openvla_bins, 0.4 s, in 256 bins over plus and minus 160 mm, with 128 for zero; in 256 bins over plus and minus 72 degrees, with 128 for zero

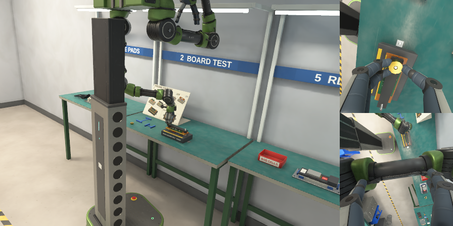R 98 -513 1388, -6 95 32, 79 -15 60, 126, tips 0 -75 146, 12 74 147, -12 74 147. L 1 71 1898, -7 95 31, 47 -24 85, 18, tips 0 19 144, 12 -18 146, -12 -16 146. Base. Camera 1572, 6 -95 -32

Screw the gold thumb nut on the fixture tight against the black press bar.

128 128 128 128 128 128 255 128 128 128 128 128 128 128 128 128 129 128 127 125 177 145 7 128 141 135 128 118 132 128 118 133 128 128 128
